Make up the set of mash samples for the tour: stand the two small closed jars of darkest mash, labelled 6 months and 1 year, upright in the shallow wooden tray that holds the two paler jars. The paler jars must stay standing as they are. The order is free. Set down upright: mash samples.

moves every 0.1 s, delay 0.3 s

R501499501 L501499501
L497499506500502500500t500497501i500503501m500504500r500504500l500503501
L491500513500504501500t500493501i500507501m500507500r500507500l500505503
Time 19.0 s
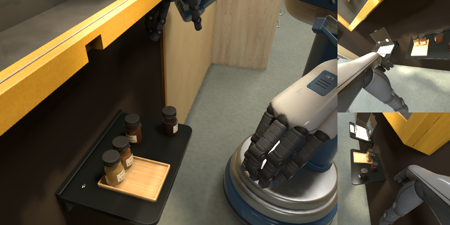C538 R506585469500600501411501455136t521485675i530648677m506649678r482650673l460647646e523595568 L556600343500600500589500546137t521515675i530352677m506351678r482350673l460353646e674603347

L484501523500507501500t500490501i500510501m500510500r500510500l500507504
L478502530499510502500t500490500i500510500m500510500r500510500
R500499502 L472503537499512502500t500490500i500509500m500511500r500511500l501506503
L468504542500514502500t500490500i500510500m500511500r500510500l501506503
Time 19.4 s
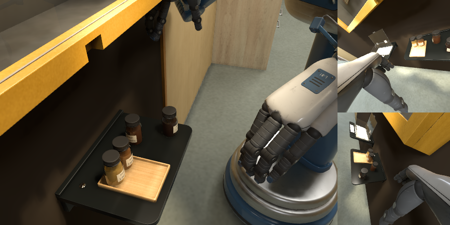C538 R506585469500600501411501455136t521485675i530648677m506649678r482650673l460647646e523595568 L554601346500600500591500542132t521510677i530358678m506356678r482356673l460356648e673603347

L465504546501516503500t500489500i500510500m500511500r500510500l500508503
L464504547500516503500t500489500i500510500m500510500r500510500l500508503
L465505547500516503500t500499500i500499500m500501500r500506500l500507503
L465504547500516503500t500492500i500503500m500502500r500506500l500508502e466509516
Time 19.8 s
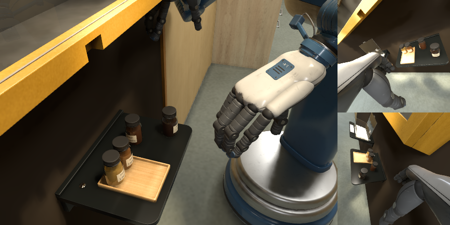C538 R505585469500600501411501455136t521485675i530648677m506649678r482650673l460647646e522595568 L542603361498600499597502526105t522497677i530371678m506371678r482370673l461365652e663605349

L465505547501516504500t500499500i500501500m500502500r500501500l500505501
L465505547501516504500t500496500i500504500m500505500r500503500
L466507546501516504500t500499500i500504500m500504500l499496498
R501499500 L465509545501516504500l499495498
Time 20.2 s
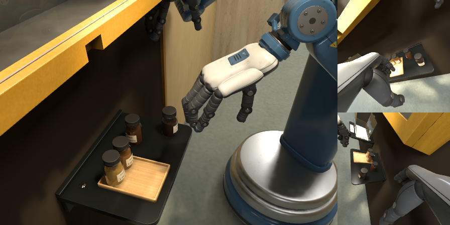C538 R505585469500600501411501455136t521485675i530648677m506649678r482650673l460647646e522595568 L528605379496600500600504504091t521488677i530376678m506376678r482379673l461378656e649607354

L466512544501515504500t500491500i500503500m500502500l499496498
L469515542501515503500t500499500i500501500m500501500l499492498
L473517537501511503500l499496498
L478517530l500503500
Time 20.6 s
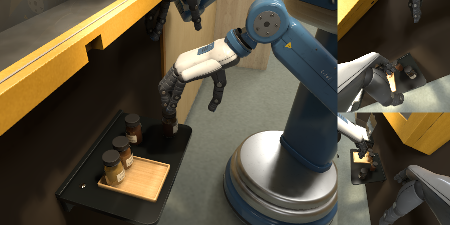C538 R505585469500600501411501455136t521485675i530648677m506649678r482650673l460647646e522595568 L513609398493600502598507482084t522486677i530381678m506381678r482381673l462381657e636609360

L485515521500501502500l500500499
L491510514l500499499
L495507507
hold
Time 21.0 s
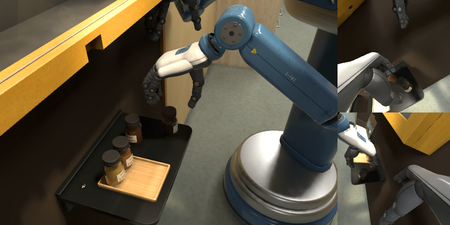C538 R505585469500600501411501455136t521485675i530648677m506649678r482650673l460647646e522595568 L503616412492600503595509469082t521485677i530381678m506382678r482381673l462381656e626610367

L501500500501500501500
hold
hold
hold
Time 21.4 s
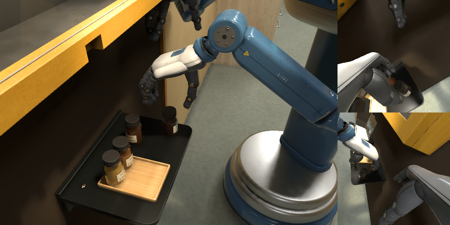C538 R505585469500600501411501455136t521485675i530648677m506649678r482650673l460647646e523595568 L500619414491600503595510469083t521485677i530381678m506382678r482381673l461378655e625611370

hold
L501498499
L502498499
hold
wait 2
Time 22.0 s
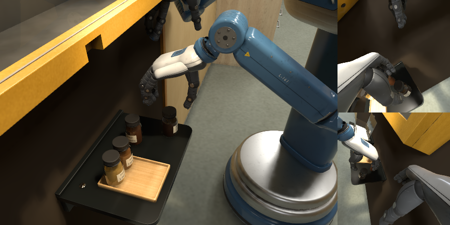C538 R505585469500600501411501455136t521485675i530648677m506649678r482650673l460647646e523595568 L501619414490599503595510469083t521485677i530381678m506382678r482381673l461378655e625611370

Lt500498500i500501500m500502500r500502500l500502500
L501501500t500495500i500505500m500505500r500505500l500505500
L500503499i500508500m500505500r500505500
L500505499t500496500i500504500m500505500r500505500l500504500
L500505498t500496500i500505500m500505500r500505500l500504500
L501505499t500496500
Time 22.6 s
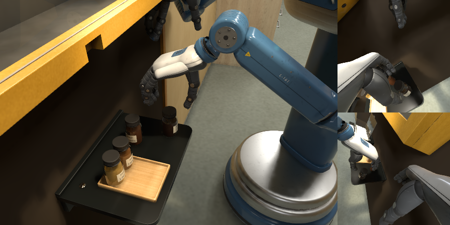C538 R505585469500600501411501455136t521485675i530648677m506649678r482650673l460647646e523595568 L501619414490599503595510469076t522482677i530385678m506385678r482384673l461382655e626612370

L501504499t500499500i500502500m500501500
L501504499t500492499i500505499m500502499
L501504499t500501500i500501500m499500500
L501505499t499500500i500499500e501503504
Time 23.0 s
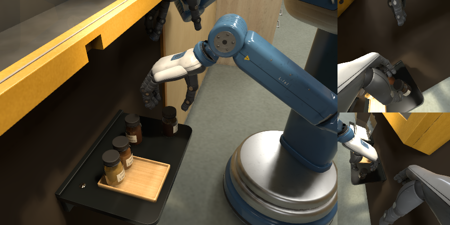C538 R505585469500600501411501455136t521485675i530648677m506649678r482650673l460647646e523595568 L500621413490599503595510469067t522478677i530390678m506390678r482389673l461386655e626612370

L501504500t500502500
L501504500i500499500m501500500
L501504500
L501505500
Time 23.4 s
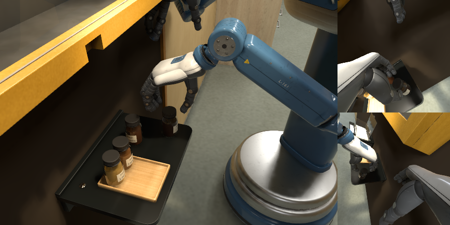C538 R505585469500600501411501455136t521485675i530648677m506649678r482650673l460647646e523595568 L500623413491599503595510469064t521476676i530392678m505391678r482390673l461387655e627613370

L501505500
L501505500
L501504500
L501504500
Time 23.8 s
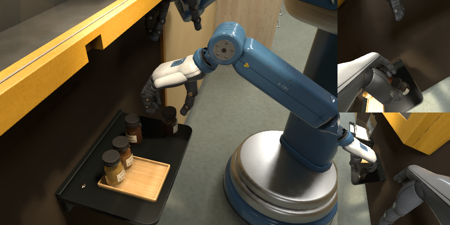C538 R505585469500600501411501455136t521485675i530648677m506649678r482650673l460647646e523595568 L500626413490599503595510469064t522476676i530391678m506390678r482390673l461387655e628614371

L501504500
L502505500
L501504500
L501502500
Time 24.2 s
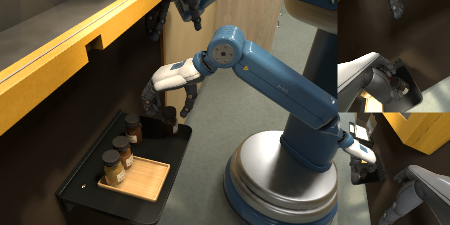C538 R505585469500600501411501455136t521485675i530648677m506649678r482650673l460647646e523595568 L500628413490599503595510469064t522476676i530391678m506390678r482390673l461387655e629614372

hold
hold
Lt500498500i500502500m500502500r500502500l500501500
Lt500495500i500506500m500505500r500506500l500505500
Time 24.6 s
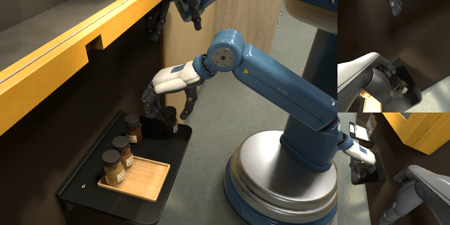C538 R505585469500600501411501455136t521485675i530648677m506649678r482650673l460647646e523595568 L500630413490599503595510469064t522476676i530391678m506390678r482390673l461387655e630615372

Lt500492500i500509500m500509500r500509500l500508500
Lt500490500i500510500m500510500r500510500l500510500
Lt500490500i500511500m500511500r500510500l500510500
Lt500491500i500506500m500505500r500505500l500510500
Lt500497500i500501500m500505500r500505500l500505500
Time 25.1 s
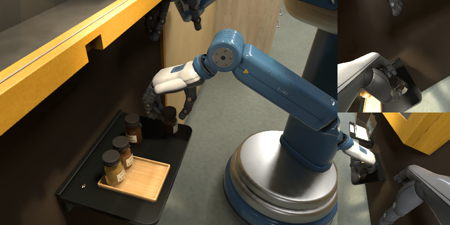C538 R505585469500600501411501455136t521485675i530648677m506649678r482650673l460647646e523595568 L500630413490599503595510469051t522470676i530398678m506398678r482397673l461393655e630615372

Lt500497499i500504499m500501499r500506500l500505500
Lt501487496i500510497m500504498
Lt502477493i500515496m500506497
L501497500t502476493m500507498
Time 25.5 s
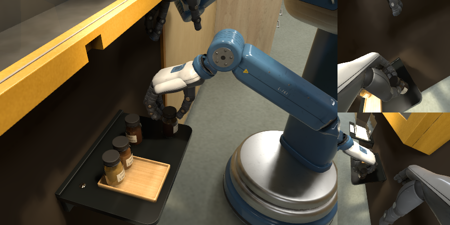C538 R505585469500600501411501455136t521485675i530648677m506649678r482650673l460647646e523595568 L500630413490599503595510469039t522464677i530404679m506404678r482406673l461404655e630615372

L502490500t502476493i499516496m500508498r500501500l500502500
L501480498
L499472492
L496470482
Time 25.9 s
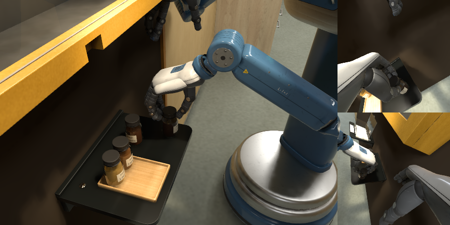C538 R505585469500600501411501455136t521485675i530648677m506649678r482650673l460647646e523595568 L500630413491600503595510469035t522461676i530405678m506405678r482410673l461406655e630615372

L492480467
L489490455t501479495i499511497m501510497
L488499447
L487499447m501513495r500502500l500502500
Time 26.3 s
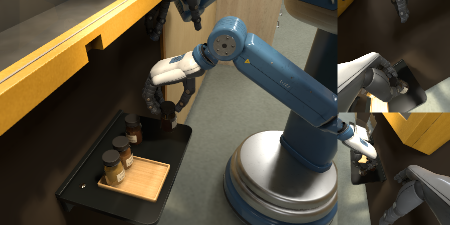C538 R505585469500600500411501455136t521485675i530648677m506649678r482650673l460647646e523595568 L499620409490599503595510469033t522460675i530409678m505404678r483411673l461408655e627611369

L487499448t499484496i500506499
L487499449t499486497i500505499m501513496l500501500
L488500450t499487497i500503499m501512496
L488502452t499488497i499502499m500510497
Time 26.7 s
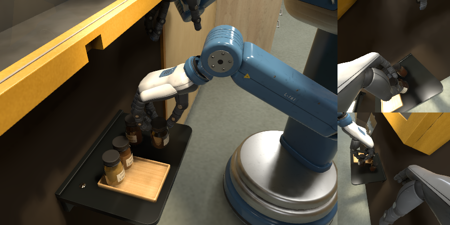C538 R505585469500600501411501455136t521485675i530648677m506649678r482650673l460647646e523595568 L493619388491600503595510469029t523458675i530412677m506403679r483412673l461409655e625606362

L490504459t499490497i499501500m500508497
L492505468t498491497i499500500
L496505478t498492498
L497503486499500501500m501510497
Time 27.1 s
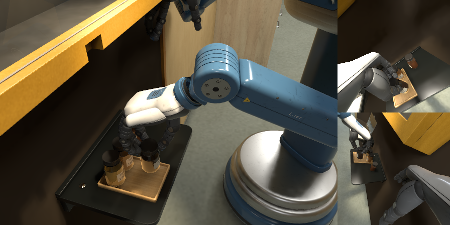C538 R505585469500600501411501455136t521485675i530648677m506649678r482650673l460647646e523595568 L488621368491600504595510469030t523459676i530412677m505404679r483413673l461410655e623600356

L499501494
Lt499490498
Lt499489498i500502500m501511497r500501500l500501500
hold
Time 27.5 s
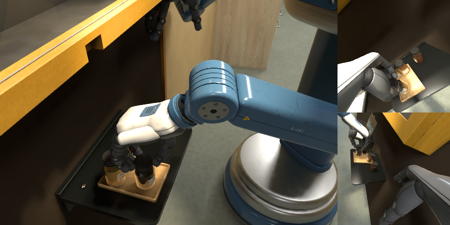C538 R505585469500600501411501455136t521485675i530648677m506649678r482650673l460647646e523595568 L485623359491599504595510469031t522460676i529412677m505404679r483413673l461410655e622597354

hold
Lt499491498i500499500m500508497
Lt499493498
L501497502t498494498i500498500m500507497
Lt498495499i500498501
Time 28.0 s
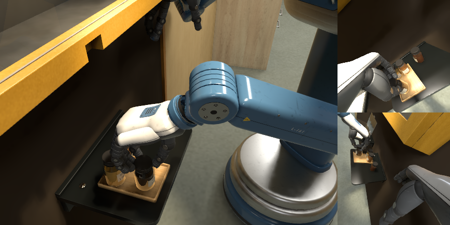C538 R505585469500600501411501455136t521485675i530648677m506649678r482650673l460647646e523595568 L485623359490599503595510469031t522461677i529413677m506405679r483413673l461411655e622597354

Li500502500
Lt499492498i500504499m501508497
hold
Lt500491498i500502499r500502500l500502500
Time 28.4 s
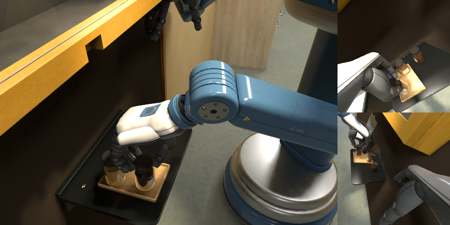C538 R505585469500600501411501455136t521485675i530648677m506649678r482650673l460647646e523595568 L485623359490599503595510469033t521462676i529411678m505405679r483414673l461411655e622597354

L501499501499500500500
L500501502498500499500t500490498i500502500m500509497
L500503504497500498500t499489498
L500503504497500498500
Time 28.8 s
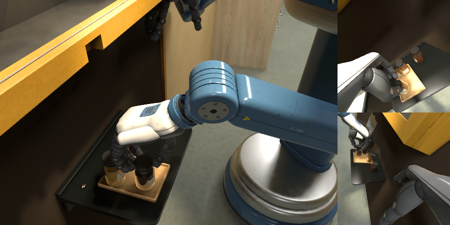C538 R505585469500600501411501455136t521485675i530648677m506649678r482650673l460647646e523595568 L485623359490599503595510469031t521462676i529414677m506405679r483414673l461412655e622597354

L500503504497500498500
L500503503497500499500t499491498i500501500m501508498
L501503502498500499500t499493499i500500499m501507498
L501504501t499494499i500499500
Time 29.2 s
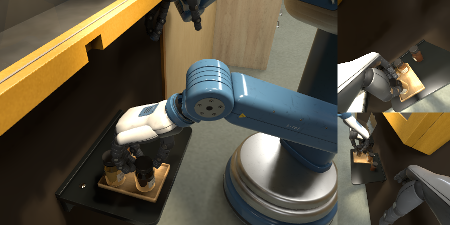C538 R505585469500600501411501455136t521485675i530648677m506649678r482650673l460647646e523595568 L485625360493600500595507469031t521462677i529414677m505405678r483415673l461413655e621597355

L501502500t499495499m500506498
hold
hold
L501498500t499496499
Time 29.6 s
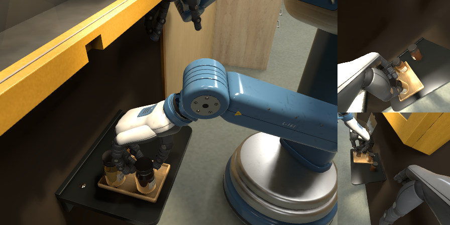C538 R505585469500600501411501455136t521485675i530648677m506649678r482650673l460647646e523595568 L485627361494600497595505469032t521462677i530413677m506405679r482415673l461413655e620597355

hold
hold
hold
hold
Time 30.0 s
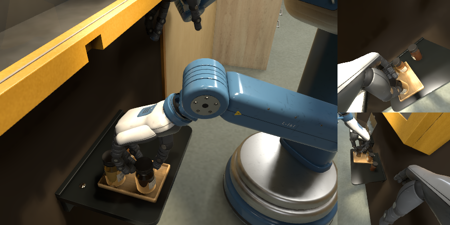C538 R505585469500600501411501455136t521485675i530648677m506649678r482650673l460647646e523595568 L485627361494600497595505469033t521463677i530413677m506405679r483415673l461413655e620597355

L501498501
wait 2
L501498500
Lt500497499m500503499
L501499500t500499500m500501500
Lt500501500m500499500r500499500
Li500499500l500499500
Lt500501500i500498500m500499500r500498500l500498500
Lt500501500m500499500r500498500
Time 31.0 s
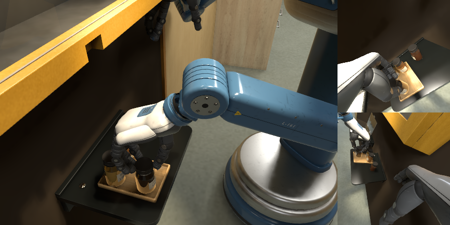C538 R505585469500600501411501455136t521485675i530648677m506649678r482650673l460647646e523595568 L485627361494600497595505469034t521464677i530413677m505405679r483415673l461413655e620597355

Lt500504500i500496500m500496500r500496500l500496500
Lt500506500i500489500m500493499r500490500l500490500
Lt500508500i500486501m500492499r500488500l500484500
Lt500505499i500486500r500488500l501486500
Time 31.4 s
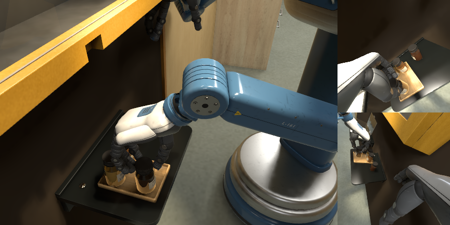C538 R505585469500600501411501455136t521485675i530648677m506649678r482650673l460647646e523595568 L485627361494600497595505469036t521465677i530411677m505404679r482413673l461411655e620597355

Lt500502500i500493500m500498500r500490500l500491500
Li500499500r500494500
L501496500t500499500
L502490500
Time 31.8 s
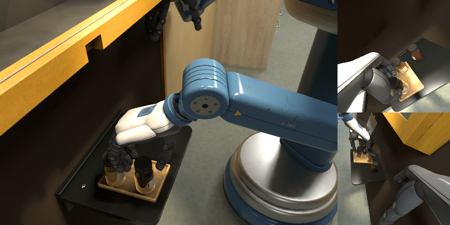C538 R505585469500600501411501455136t521485675i530648677m506649678r482650673l460647646e523595568 L485627361494600497595505469055t521472677i530397678m505395678r482401673l461396655e620597355

L501482502500501500500
L500473507500503501500
L497471516501505501500
L492480530502508502500
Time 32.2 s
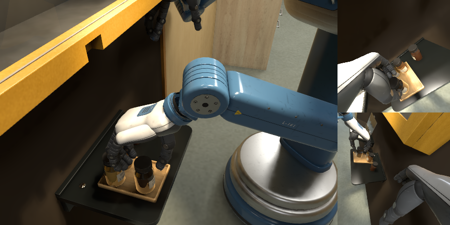C538 R505585469500600501411501455136t521485675i530648677m506649678r482650673l460647646e523595568 L485626361494600497595505469056t521472677i530395678m505395678r482395673l461392655e620597355

L488493544503511502500
L486500551503512502500
L485502551504513503500
L486503549504512503500
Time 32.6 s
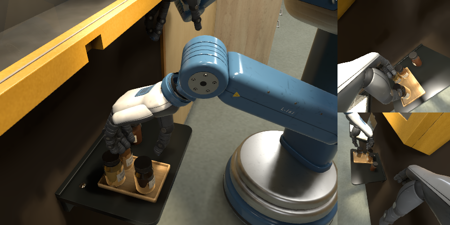C538 R505585469500600501411501455136t521485675i530648677m506649678r482650673l460647646e523595568 L484616367492600499593507463055t521472676i530395678m505395678r482395673l461392655e616594355

L488504546504511503500
L490505540503510503500
L492507532502508502500
L494506523
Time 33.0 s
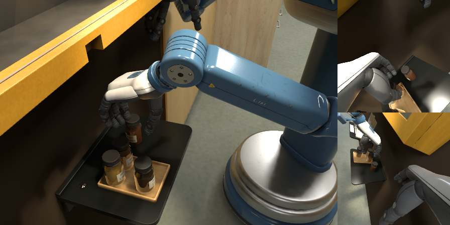C538 R505585469500600501411501455136t521485675i530648677m506649678r482650673l460647646e522595568 L477617387490599505585512448055t521472676i530395678m505395678r482395673l461392655e609596362

L497504515
L500502507501500501500
hold
hold
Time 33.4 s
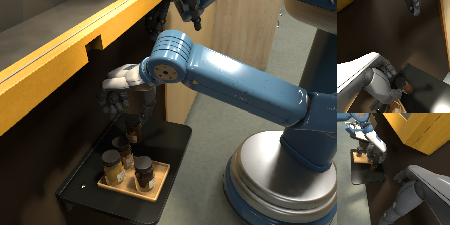C538 R505585469500600501411501455136t521485675i530648677m506649678r482650673l460647646e522595568 L473620401488599509578515439055t521472676i530395678m505395678r482395673l461392655e604597368

L501499499
hold
L501500500t500502500i500497500m500498500r500498500l500497500
L501502500t500504500i500495500m500496500r500496500l500495500
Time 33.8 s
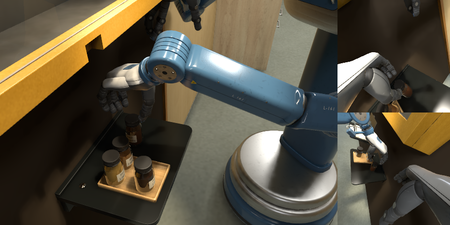C538 R505585469500600501411501455136t521485675i530648677m506649678r482650673l460647646e523595568 L473621403487599510578516439055t521472676i530395678m505395678r482395673l461392655e604598369

L501504500t500504500i500496500r500496500
L501505500
L501504500
L502504500
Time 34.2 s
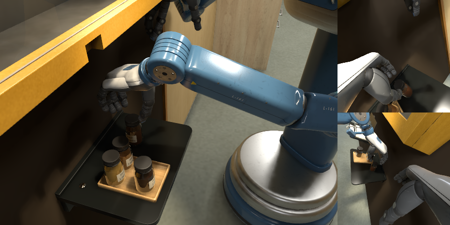C538 R505585469500600501411501455136t521485675i530648677m506649678r482650673l460647646e523595568 L472622403487599510578516439061t521474676i530392678m505392678r482392673l461388655e604598369

L502504500
L501505500
L501505499
L501505500
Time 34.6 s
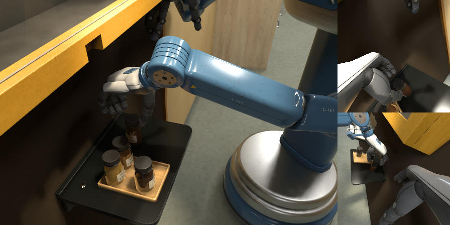C538 R505585469500600501411501455136t521485675i530648677m506649678r482650673l460647646e523595568 L472624403487599510578516439064t521476676i530391678m505391678r482390673l461387655e605598369

L501505500
L501505500
L501505500
L501505500
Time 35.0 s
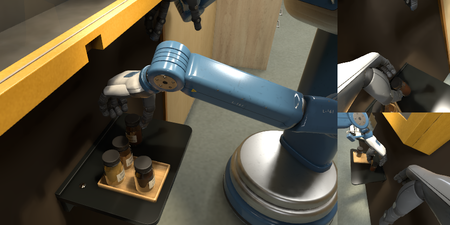C538 R505585469500600501411501455136t521485675i530648677m506649678r482650673l460647646e523595568 L472627403487599510578516439064t521476676i530391678m505391678r482390673l461387655e605599370

L501504500
L501504500
L502504500
hold
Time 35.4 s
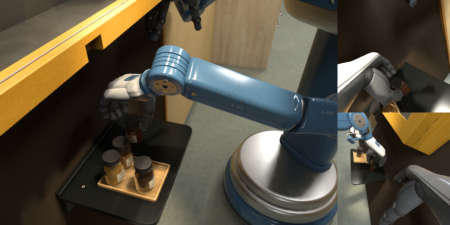C538 R505585469500600501411501455136t521485675i530648677m506649678r482650673l460647646e523595568 L472629403487599510578516439064t521476676i530391678m505391678r482390673l461387655e606600370

L502500500500500500500
L501498500
hold
hold
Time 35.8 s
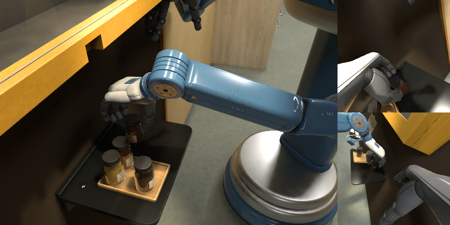C538 R505585469500600501411501455136t521485675i530648677m506649678r482650673l460647646e523595568 L472631403487599510578516439064t521476676i530391678m505391678r482390673l461387655e606601370

hold
hold
L502499499
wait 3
Lt500497500i500503500m500503500r500503500l500501500
Lt500493500i500506500m500507500r500506500l500505500
